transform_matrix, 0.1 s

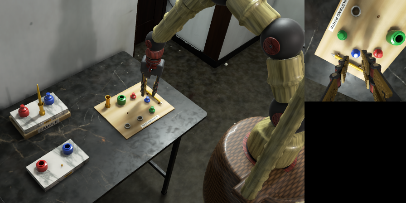R 614 31 827, 0 0 -100, 79 61 0, 31. Base. Camera -182 818 1899, 49 -50 -71, -63 -77 11
matrix: -0.609 0.793 0.004 0.614 0.793 0.609 -0.002 0.031 -0.004 0.002 -1.000 0.827; gripper: 0.031
base: 0.000 0.000 0.000

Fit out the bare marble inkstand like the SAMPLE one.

matrix: -0.610 0.793 0.004 0.614 0.793 0.610 -0.002 0.032 -0.004 0.002 -1.000 0.822
